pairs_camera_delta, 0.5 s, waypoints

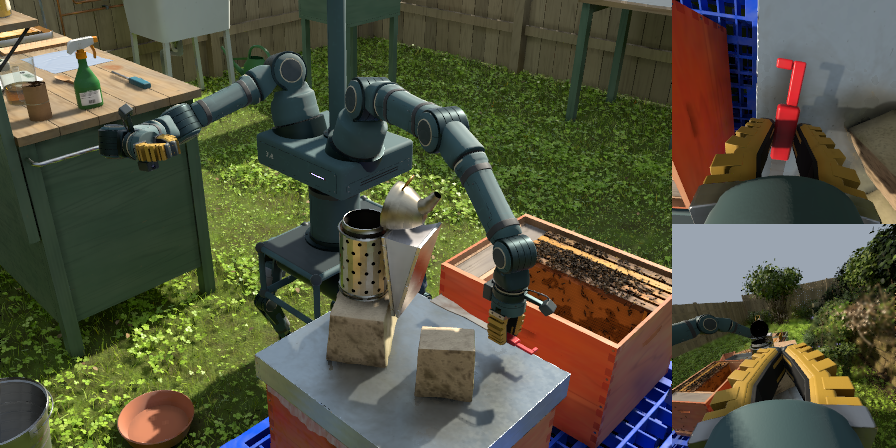R -363 -162 1512, 79 15 -59, -60 40 -70, 0. L 360 232 1485, 2 88 48, -75 33 -57, 21. Camera 1620, -2 -87 -48

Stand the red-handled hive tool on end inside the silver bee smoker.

R: position x=+0 y=+0 z=+0 grip=+1 | L: position x=-32 y=-188 z=-16 rotation rx=-14.6 ry=+9.1 rz=-21.4 grip=-7
